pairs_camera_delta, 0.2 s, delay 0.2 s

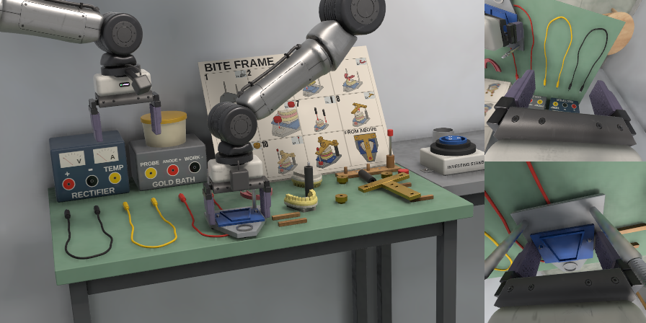R -8 97 1410, 6 96 26, 98 -11 18, 94. L -207 -57 1344, 6 96 26, -95 14 -27, 94. Base. Camera 1337, -6 -96 -26

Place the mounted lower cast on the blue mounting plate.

R: position x=+2 y=-50 z=-10 rotation rx=+0.2 ry=-0.2 rz=-0.2 grip=+1 | L: position x=+0 y=+0 z=+0 | base forward=+0 left=+0 turn_left=+0.0
